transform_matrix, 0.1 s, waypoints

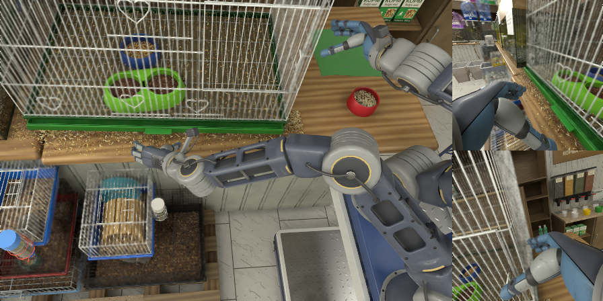R 403 -388 401, 78 -39 -49, -45 -89 -1, 81, tips 13 -10 103, 18 89 104, 3 90 105, -11 90 102. L 806 -298 114, -2 -75 -67, -100 3 0, 81, tips 13 15 100, 18 -94 101, 3 -95 102, -11 -96 99. Camera 722 189 933, -11 -49 -87, -99 8 8
right matrix: 0.437 -0.452 0.778 0.403 -0.233 -0.892 -0.388 -0.388 0.869 -0.012 -0.495 0.401; gripper: 0.081; thumb: 0.013 -0.010 0.103; index: 0.018 0.089 0.104; middle: 0.003 0.090 0.105; ring: -0.011 0.090 0.102
left matrix: -0.024 -0.999 -0.020 0.806 -0.665 0.031 -0.746 -0.298 0.747 -0.005 -0.665 0.114; gripper: 0.081; thumb: 0.013 0.015 0.100; index: 0.018 -0.094 0.101; middle: 0.003 -0.095 0.102; ring: -0.011 -0.096 0.099

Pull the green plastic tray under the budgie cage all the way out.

right matrix: 0.435 -0.452 0.778 0.404 -0.233 -0.892 -0.388 -0.388 0.870 -0.012 -0.494 0.401
left matrix: -0.033 -0.999 -0.036 0.815 -0.688 0.049 -0.724 -0.330 0.725 0.001 -0.688 0.081; thumb: 0.013 0.016 0.100; index: 0.018 -0.095 0.102; ring: -0.011 -0.095 0.099
